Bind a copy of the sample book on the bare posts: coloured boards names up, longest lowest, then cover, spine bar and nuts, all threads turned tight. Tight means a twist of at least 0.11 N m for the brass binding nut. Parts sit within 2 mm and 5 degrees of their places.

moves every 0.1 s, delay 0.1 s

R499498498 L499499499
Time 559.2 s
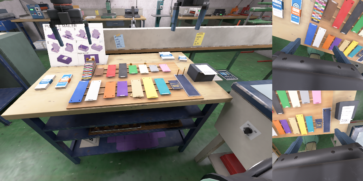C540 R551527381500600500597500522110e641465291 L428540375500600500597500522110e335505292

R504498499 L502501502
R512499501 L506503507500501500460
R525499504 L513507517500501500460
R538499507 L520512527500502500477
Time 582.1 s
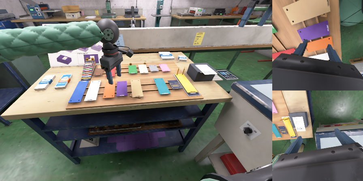C540 R637526397500600500597500522110e670500278 L469579361501600500458500409066e347533317

L448498482499531500500e463512464
L447498482500531500500
L447499482500532500500
L448500481500532500500
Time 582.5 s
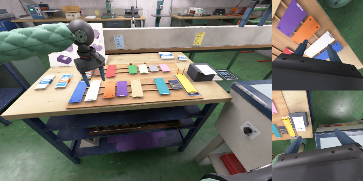C540 R638526397500600500597500522110e670500278 L444579353500600500418500443066e330538300

L451503483500529501500e472512460
L460513486500524501500e478512466
L472522490500517500500
L485524494500510500500
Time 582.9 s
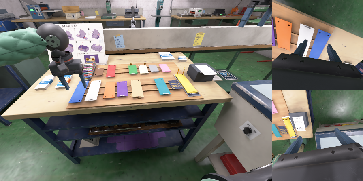C540 R638526397500600500597500522110e671501278 L423582347500600500402500482066e316544282

L494518498
L498510499
L499505498500500500500
hold
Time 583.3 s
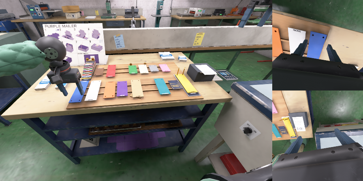C540 R638526397500600500597500522110e671501278 L419590345500600500400500491066e314548278

L499499499500500500500
hold
hold
hold
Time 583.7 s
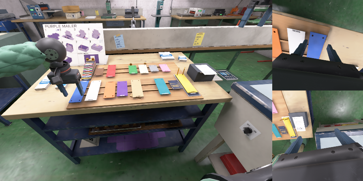C540 R638526397500600500597500522110e671501278 L419591345500600500400500491066e314549278

hold
L500499499
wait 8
L500505499
L500511499
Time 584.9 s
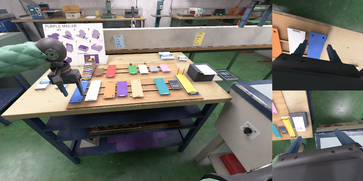C540 R638526397500600500597500522110e670501278 L419591346500600500400500491066e314549278

L500512499
L500510499
L500506499
hold
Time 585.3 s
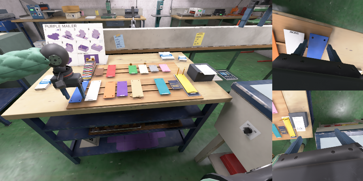C540 R638526397500600500597500522110e671501278 L419596346500600500400500491066e314551278

hold
L499498499500500500488
hold
hold
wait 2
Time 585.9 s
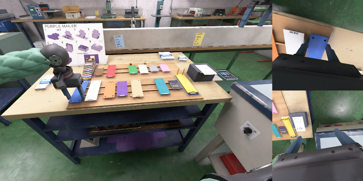C540 R638526397500600500597500522110e671501278 L419596346500600500400500491057e314551278

L500499499500500500496
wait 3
L499491499
L499482499
L502469500501498500500e504484506
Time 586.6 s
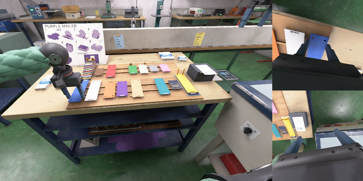C540 R638526397500600500597500522110e671501278 L419594346500600500400500491057e314551278

L508461501500495500500e507480512
L520466505500488500500e516481525
L533478510500480500500
L544490514500474500500
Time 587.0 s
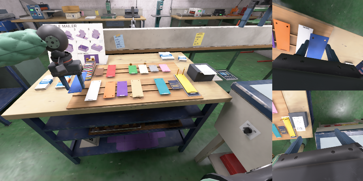C540 R638526397500600500597500522110e671500278 L426580348500600500402500478057e317543283

L549496516500470500500
L551500516500469500500e537490547
L553499516501468499500e541488546
L552498515501468499500e542491543
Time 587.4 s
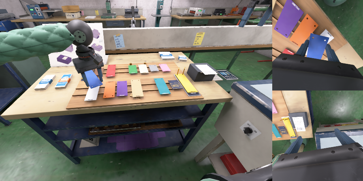C540 R638526397500600500597500522110e670500278 L448579354499600499422499437057e331538302

L551499515501468500500e542491540
L551500516501468500500e546491539
L552498517501468500500e547492537
L553498517500468499500e550492535
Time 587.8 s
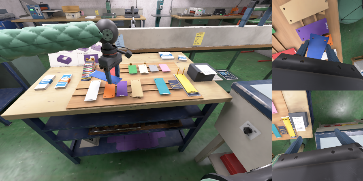C540 R638526397500600500597500522110e670500278 L470579361499600500460499408057e349532318

L553499516500468499500e550492532
L552499516501468500500e550493529
L551499516501468500500e550493526
L552499516501468500500e552493524
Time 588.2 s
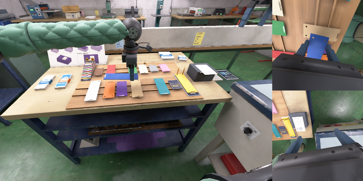C540 R637526397500600500597500522110e670500278 L493579369499600499507499400057e370528331

L552498516501468500500e554494522
L552498516501468499500e556495520
L552498516501468499500e555496517
L552498516501468499500e557496515
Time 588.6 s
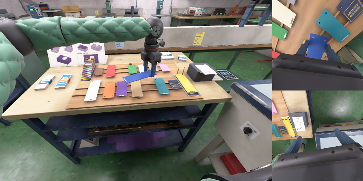C540 R637526397500600500597500522110e670500277 L516579376500600499553500415057e392523340

L551499516500468500500e559498513
L551498517500468500500e559498510
L551498517501469499500e560500508
L552498516501468499500e560500505
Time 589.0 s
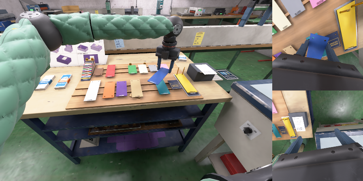C540 R637526397500600500597500522110e669500277 L539579383500600499586500449057e415520344

L550499516501469500500e562502503
L547498515501471500500e560505501
L541498513501474499500e554505499
L529500509501481499500
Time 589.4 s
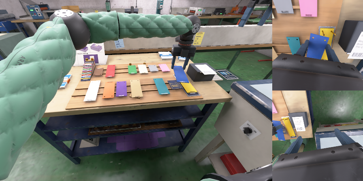C540 R637526397500600500597500522110e669500277 L558580389499600499599500487057e440519345

L518502506501488500500
L507502503501494500500
L502501500
L500500499
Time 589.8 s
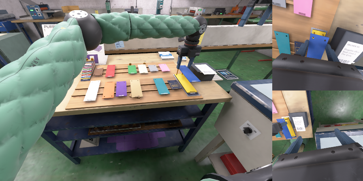C540 R636526397500600500597500522110e668500277 L568581392500600500600500508057e450520344

hold
hold
hold
hold
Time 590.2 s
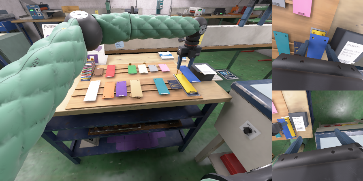C540 R637526397500600500597500522110e669500277 L568582392500600500600500508057e450520344

hold
L498498499
hold
hold
L499498498
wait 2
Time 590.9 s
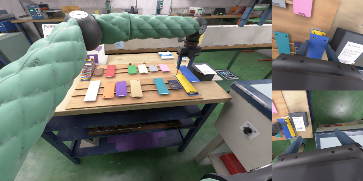C540 R637526397500600500597500522110e669500277 L568582392500600500600500508057e450520344

L499501498500499500500
L499504498
L499508499
L500512499
L500520498
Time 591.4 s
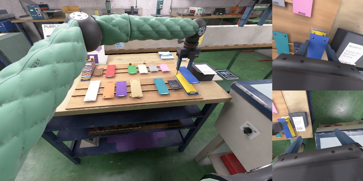C540 R637526397500600500597500522110e669500277 L568584392500600500600500509057e450521344

L499525498e507519503
L498521499e507515502
L499515499500499499500e508513502
L499507499
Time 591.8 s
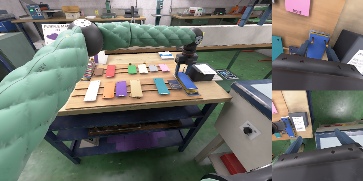C540 R637526397500600500597500522110e669500277 L568593392500600500600500509057e450526345

L499501499
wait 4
L500499499
hold
hold
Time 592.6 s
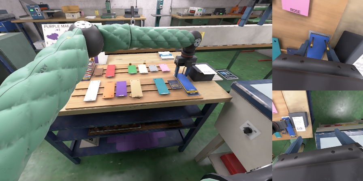C540 R637526397500600500597500522110e669500277 L568596392500600500599500510057e450527346

L500499499500500500510
L500499499500500500509
hold
hold
L499497498
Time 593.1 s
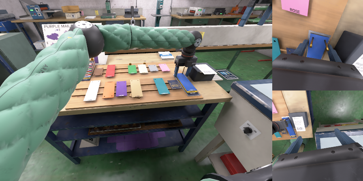C540 R637526397500600500597500522110e669500277 L568596392500600500599500510067e450527346

L499490498
L498481499
L497470499
L493463498e502488497
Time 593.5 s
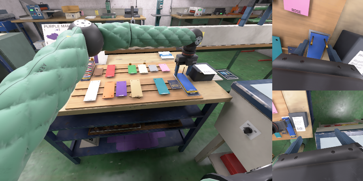C540 R637526397500600500597500522110e669500277 L568594392500600500599500510066e450525345

L481468496e489487498
L466481493e474491500
L454490493e461496501
L448496492e456501501
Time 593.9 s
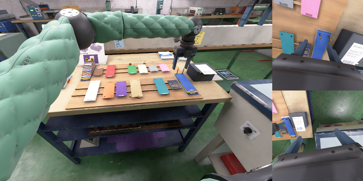C540 R636526397500600500597500522110e668500277 L560581391500600500599500510066e441518344

L446498491e454502499
L445498491e453502497
L445498491500501500500e454501495
L445499490e454502493
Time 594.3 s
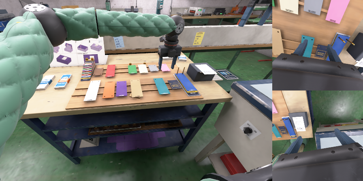C540 R637526397500600500597500522110e669500277 L540580389500600500599499510066e418516343

L446498491e457504492
L446498491e457504490
L445499491e457504488
L445498491e457504486
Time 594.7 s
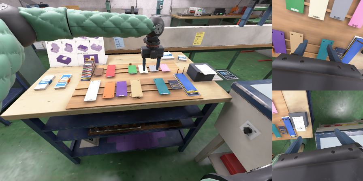C540 R637526397500600500597500522110e669500277 L514580385501600501600499509066e396515339

L446498491e460505485
L445498491e458505482
L446498491e460506481
L446497491e462506480
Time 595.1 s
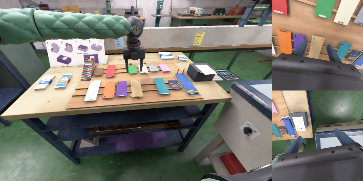C540 R637526397500600500597500522110e670500277 L493580382501600501600499509066e374516330

L446498491e462507478
L447498491e464507477
L446498491e464507475
L444498491e464508473
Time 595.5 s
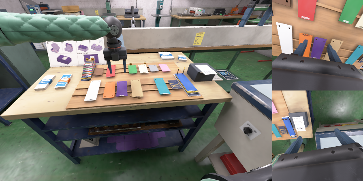C540 R637526397500600500597500522110e670500278 L468579379501600501600499509066e355517319

L446500491e467509473
L447503492e469510473
L457513493e477513480
L469523494
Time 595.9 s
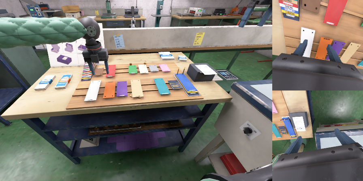C540 R638526397500600500597500522110e670501278 L444580376501600500600499509066e339520305

L483524496500501501500
L493518498
L498510499
L499504499
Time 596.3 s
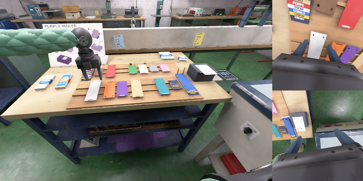C540 R638526397500600500597500522110e670500278 L436589375500600500600500508066e333526301

L499500499
hold
hold
hold
L500505499
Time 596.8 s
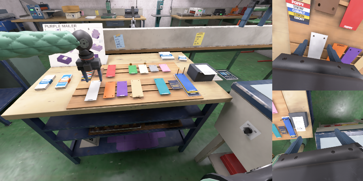C540 R638526397500600500597500522110e670500278 L435591375500600500600500508066e333527301

L500510498
L499512498
L499510499
L500506499
